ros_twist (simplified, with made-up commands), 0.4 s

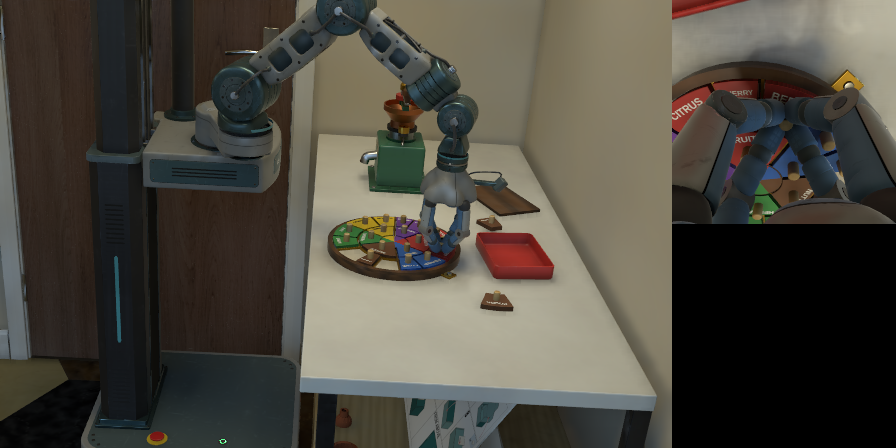R 515 -279 43, -1 0 -100, -79 -62 0, 6, tips 0 -11 157, 13 0 157, 0 14 157, -13 0 156. Base. Camera 249 -1911 783, 3 92 -40, 100 -1 6

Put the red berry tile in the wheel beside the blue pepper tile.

twist: {linear: {x: 0.002, y: 0.000, z: -0.007}, angular: {x: 0.00, y: 0.00, z: 0.00}}
gripper: {position: 0.009}
thumb: {thumb_x: 0.000, thumb_y: -0.035, thumb_z: 0.016}
index: {index_x: 0.046, index_y: 0.000, index_z: 0.024}
middle: {middle_x: 0.000, middle_y: 0.050, middle_z: 0.026}
ring: {ring_x: -0.045, ring_y: 0.000, ring_z: 0.023}
cmd_vel: {linear: {x: 0.000, y: 0.000}, angular: {z: 0.000}}
